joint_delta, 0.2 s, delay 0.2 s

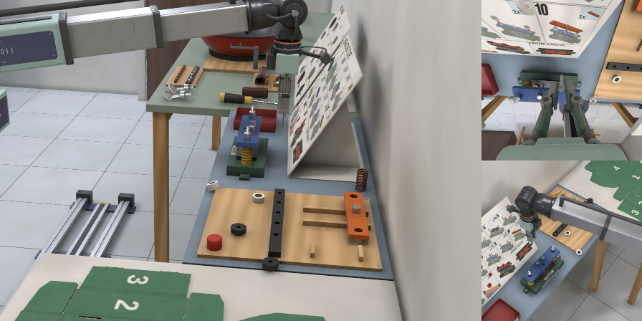R joints -17 97 174 174 0 -97 11, 821 230 967, 0 0 -100, 10 -99 0, 12. Torso joints 609. Camera 813 -1337 1487, -5 92 -39, 100 7 4

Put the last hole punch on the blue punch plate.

R451503465465504495614488
